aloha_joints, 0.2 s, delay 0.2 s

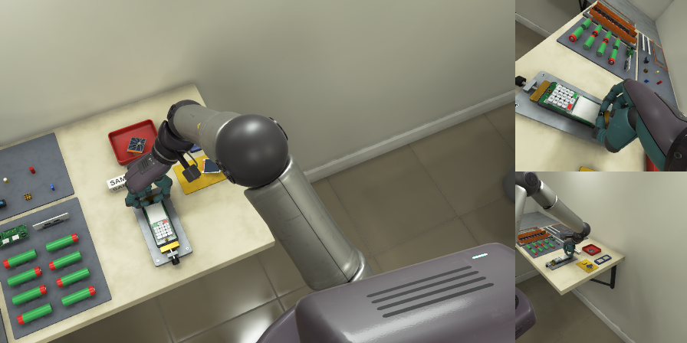R joints -16 43 -16 93 -119 -59 71, 528 155 21, -14 4 -99, 25 97 0, 2, tips 17 34 106, 18 59 107, 7 44 68, -10 41 60, -21 40 55. Torso joints 648. Base. Camera -17 304 1089, 39 -31 -87, -58 -81 3
[-0.273, 0.756, -0.285, 1.621, -2.071, -1.025, 1.231, 0.02, 0.017, 0.034, 0.106, 0.018, 0.059, 0.107, 0.007, 0.044, 0.068, -0.010, 0.041, 0.060, -0.021, 0.040, 0.055, 0.648, 0.000, 0.000, 0.000]

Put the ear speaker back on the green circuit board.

[-0.276, 0.746, -0.289, 1.621, -2.078, -1.030, 1.241, 0.06, 0.017, 0.032, 0.106, 0.018, 0.062, 0.107, 0.007, 0.044, 0.067, -0.010, 0.041, 0.060, -0.021, 0.040, 0.055, 0.648, 0.000, 0.000, 0.000]
